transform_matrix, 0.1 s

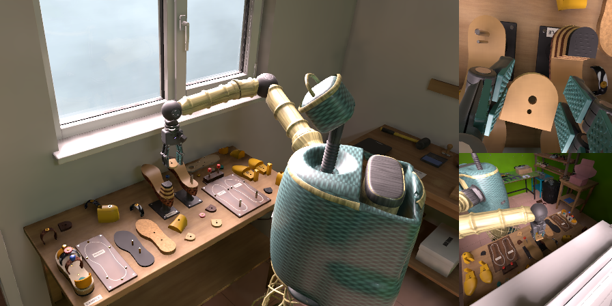R 706 -190 227, -8 14 -99, 64 77 6, 53. Base. Camera 54 1133 1151, 24 -83 -51, -94 -32 7
matrix: -0.763 0.641 -0.081 0.706 0.628 0.765 0.141 -0.190 0.152 0.056 -0.987 0.227; gripper: 0.053
base: 0.000 0.000 0.000

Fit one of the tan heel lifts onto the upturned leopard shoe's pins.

matrix: -0.815 0.511 -0.273 0.681 0.483 0.859 0.168 -0.228 0.320 0.005 -0.947 0.219; gripper: 0.043
